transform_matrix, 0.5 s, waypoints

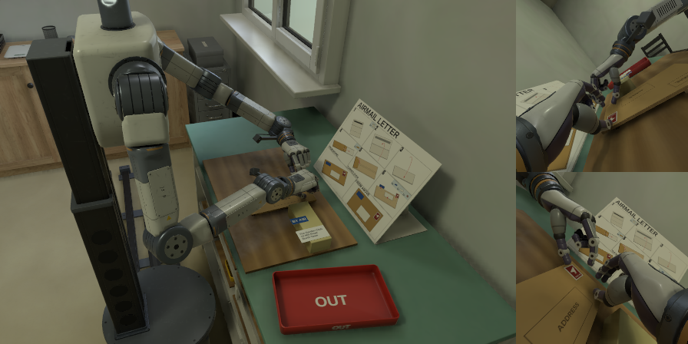R 542 -133 49, 47 18 -87, 81 30 50, 19, tips 15 30 124, 24 64 126, 7 64 126, -10 40 66, -21 39 59. L 538 -58 57, 1 -67 -74, -1 74 -67, 23, tips 15 -24 126, 21 -81 125, 7 -44 74, -10 -40 66, -23 -38 59. Base. Camera 58 -1005 854, 27 76 -60, 95 -32 2
right matrix: -0.348 0.812 0.468 0.542 0.937 0.301 0.176 -0.133 0.002 0.500 -0.866 0.049; gripper: 0.019; thumb: 0.015 0.030 0.124; index: 0.024 0.064 0.126; middle: 0.007 0.064 0.126; ring: -0.010 0.040 0.066; little: -0.021 0.039 0.059
left matrix: -1.000 -0.012 0.014 0.538 -0.018 0.743 -0.669 -0.058 -0.003 -0.669 -0.743 0.057; gripper: 0.023; thumb: 0.015 -0.024 0.126; index: 0.021 -0.081 0.125; middle: 0.007 -0.044 0.074; ring: -0.010 -0.040 0.066; little: -0.023 -0.038 0.059
base: 0.000 0.000 0.000

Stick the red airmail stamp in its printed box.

right matrix: -0.348 0.815 0.464 0.541 0.937 0.301 0.174 -0.133 0.002 0.496 -0.869 0.045; gripper: 0.026; thumb: 0.015 0.023 0.126; little: -0.020 0.039 0.059
left matrix: -1.000 -0.012 0.013 0.539 -0.018 0.743 -0.669 -0.057 -0.002 -0.669 -0.743 0.059; gripper: 0.030; thumb: 0.014 -0.017 0.127
